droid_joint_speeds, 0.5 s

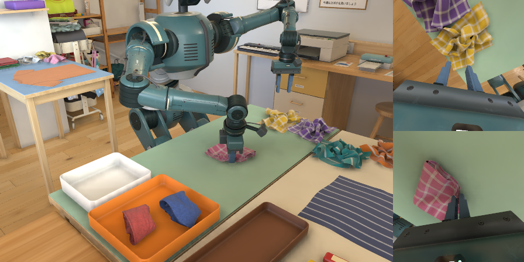R joints 73 47 -87 91 -86 81 -2, 451 -206 15, -19 20 -96, 67 -69 -28, 5. L joints 120 56 -125 123 100 -74 14, 376 236 129, -1 -1 -100, -71 -70 1, 35. Torso joints 296. Base. Camera 1028 -982 565, -62 66 -42, 73 69 -1

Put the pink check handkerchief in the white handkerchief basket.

[0.11, 0.03, -0.03, 0.10, 0.05, 0.04, 0.08, 0.94, 0.00, 0.00, 0.00, 0.00, 0.00, 0.00, 0.00, 0.68, 0.002, 0.000, 0.000, 0.000]
